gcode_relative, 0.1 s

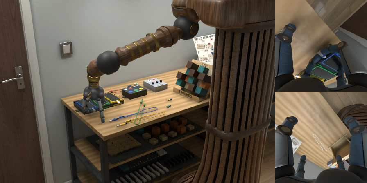R 411 -496 283, 0 0 -100, 0 100 0, 195, tips 0 -110 179, 109 0 179, 0 109 179, -109 0 179. L 515 574 28, 13 0 -99, -1 100 0, 9, tips 0 14 162, 115 0 178, 0 -15 162, -124 0 174. Base. Camera -1158 1356 938, 77 -51 -39, -55 -83 -1

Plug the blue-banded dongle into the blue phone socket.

T1 G91 G1 X-0.1 Y-0.4 Z-0.1
T2 G91 G1 X0.5 Y-0.2 Z-1.7 A0.0 B0.0 C0.0 S0.0
T2 M100 (thumb) 0.5 1.2 0.7
T2 M100 (middle) 0.4 -2.0 1.1
